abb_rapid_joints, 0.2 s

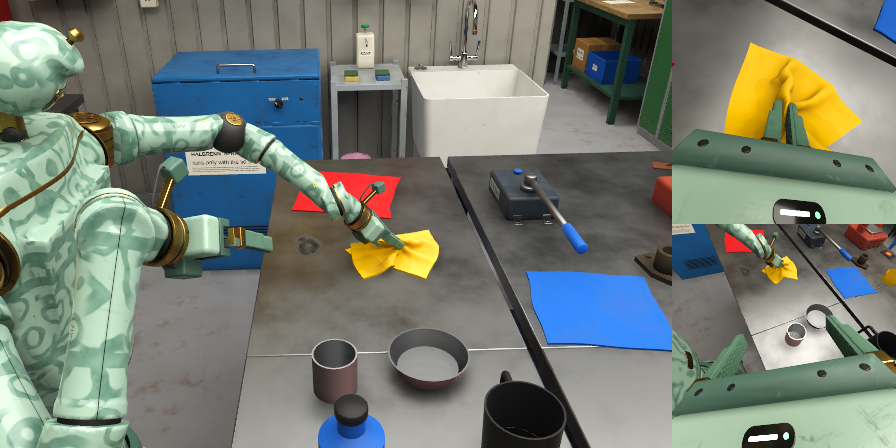R joints 53 44 -11 141 -127 105 -40, 384 -137 1212, 43 71 -56, 90 -31 30, 110. L joints 87 43 -117 64 46 -34 -87, 689 422 890, 72 21 -67, 27 -96 -1, 7. Torso joints 355. Camera 530 -854 1634, 1 88 -47, 100 -2 -2
T_ROB_R: MoveAbsJ [53.0,44.4,-11.0,140.7,-126.7,105.5,-40.0], vmax, fine, tool0;
T_ROB_R: g_MoveTo 110.0;
T_ROB_L: MoveAbsJ [86.9,42.7,-117.4,63.6,46.0,-34.4,-87.3], vmax, fine, tool0;
T_ROB_L: g_MoveTo 7.4;
Set_torso [354.7];

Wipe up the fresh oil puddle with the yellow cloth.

T_ROB_R: MoveAbsJ [52.9,44.4,-10.9,140.7,-126.7,105.4,-40.1], vmax, fine, tool0;
T_ROB_L: MoveAbsJ [86.2,41.9,-117.3,62.2,45.7,-33.8,-87.3], vmax, fine, tool0;
T_ROB_L: g_MoveTo 6.9;
